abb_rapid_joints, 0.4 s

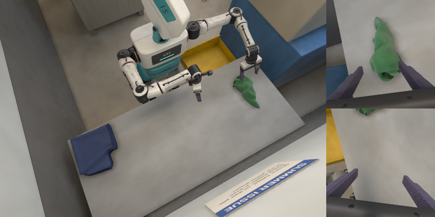R joints 103 5 -83 92 98 -84 22, 403 106 1054, 9 23 -97, 92 -40 -1, 128. L joints 96 89 -94 106 75 -81 12, 432 535 957, 25 20 -95, -7 -97 -22, 101. Torso joints 367. Base. Camera 770 -307 2154, -31 13 -94, 44 90 -2
T_ROB_R: MoveAbsJ [103.0,5.2,-83.4,92.1,98.3,-83.8,22.2], vmax, fine, tool0;
T_ROB_R: g_MoveTo 128.0;
T_ROB_L: MoveAbsJ [96.2,89.3,-94.3,105.9,75.3,-81.0,11.7], vmax, fine, tool0;
T_ROB_L: g_MoveTo 100.8;
Set_torso [366.5];
Set_base [0.0,0.0,0.0];

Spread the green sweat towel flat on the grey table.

T_ROB_R: MoveAbsJ [103.0,5.2,-83.4,92.2,98.3,-83.8,22.2], vmax, fine, tool0;
T_ROB_L: MoveAbsJ [93.5,94.0,-95.5,116.5,65.1,-76.5,6.4], vmax, fine, tool0;
T_ROB_L: g_MoveTo 87.8;
